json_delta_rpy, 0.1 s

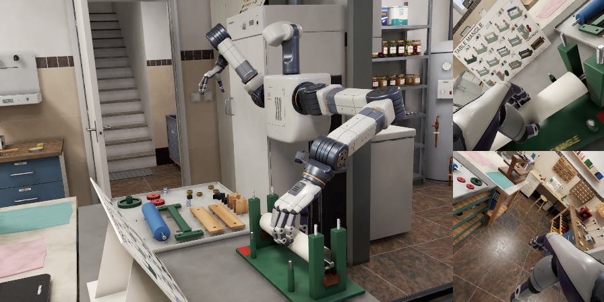R 194 -595 380, 0 0 -100, 100 0 0, 96, tips 15 -12 123, 21 106 124, 4 106 125, -13 107 122, -28 104 102. L 460 683 92, 0 1 -100, -100 -2 0, 42, tips 15 -18 124, 21 -75 125, 4 -75 126, -12 -75 121, -27 -72 109. Base. Camera 914 1488 501, -34 -92 -20, -93 36 -6

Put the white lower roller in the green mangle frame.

{"left": {"position": {"x": 0.3, "y": 0.1, "z": -2.6}, "grip": 0.28}}
